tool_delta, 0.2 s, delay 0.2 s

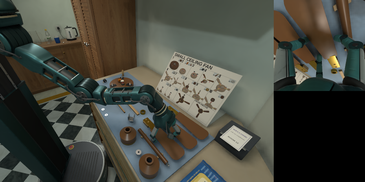R 117 535 392, 9 99 6, -91 6 41, 76, tips 0 -43 152, 47 27 153, -36 21 152. Base. Camera 566, -1 58 81, 100 2 0

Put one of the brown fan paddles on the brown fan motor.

R500500500500500500493t500500500i490494499m500500500 B500500500
